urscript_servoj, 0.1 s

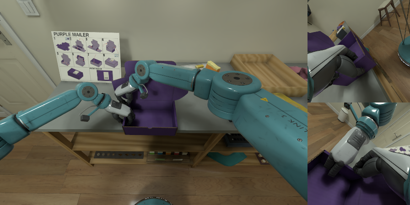R joints 87 -6 -95 48 107 -48 -38, 540 130 891, 1 0 -100, 12 99 1, 0, tips 13 45 123, 22 49 125, 4 50 124. L joints 59 42 -64 93 91 -62 -51, 470 132 844, 1 -4 -100, -3 100 -4, 8, tips 15 -37 124, 21 -60 125, 4 -60 126. Torso joints 294. Base. Head 0 49. Camera 151 0 1347, 66 0 -75, 0 -100 0
servoj([1.5257, -0.0960, -1.6654, 0.8443, 1.8739, -0.8396, -0.6698]) # right
rq_move(255) # right
set_thumb([0.013, 0.045, 0.123]) # right
set_index([0.022, 0.049, 0.125]) # right
set_middle([0.004, 0.050, 0.124]) # right
servoj([1.0267, 0.7269, -1.1134, 1.6205, 1.5932, -1.0856, -0.8963]) # left
rq_move(234) # left
set_thumb([0.015, -0.037, 0.124]) # left
set_index([0.021, -0.060, 0.125]) # left
set_middle([0.004, -0.060, 0.126]) # left
set_torso([0.294])
set_base([0.000, 0.000, 0.0000])
set_head([-0.0002, 0.8490])

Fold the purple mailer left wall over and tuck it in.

servoj([1.5031, -0.1099, -1.6650, 0.8094, 1.8719, -0.8407, -0.6954]) # right
set_thumb([0.013, 0.044, 0.123]) # right
set_middle([0.003, 0.051, 0.125]) # right
servoj([1.0275, 0.7240, -1.1129, 1.6131, 1.5963, -1.0873, -0.9010]) # left
rq_move(255) # left
set_thumb([0.016, -0.045, 0.121]) # left
set_index([0.021, -0.055, 0.123]) # left
set_middle([0.005, -0.056, 0.124]) # left
set_base([0.000, 0.000, -0.0001])
